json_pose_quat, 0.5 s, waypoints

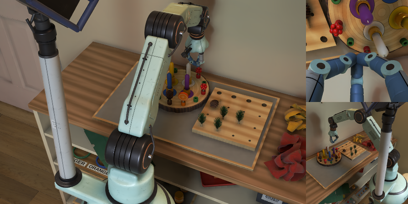R 620 44 189, 13 2 -99, 64 76 10, 0, tips 0 -8 147, 6 4 148, -7 4 147. Base. Camera -690 -456 1258, 64 35 -68, 45 -89 -4
{"arm": {"position": [0.620, 0.044, 0.189], "rotation": [0.057, 0.345, 0.936, 0.030], "gripper": 0.000, "thumb": [0.000, -0.008, 0.147], "index": [0.006, 0.004, 0.148], "middle": [-0.007, 0.004, 0.147]}, "base": [0.000, 0.000, 0.000]}

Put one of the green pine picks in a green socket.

{"arm": {"position": [0.603, 0.020, 0.184], "rotation": [0.052, 0.362, 0.930, 0.028], "gripper": 0.023, "thumb": [0.000, -0.025, 0.147], "index": [0.021, 0.011, 0.147], "middle": [-0.021, 0.012, 0.147]}}
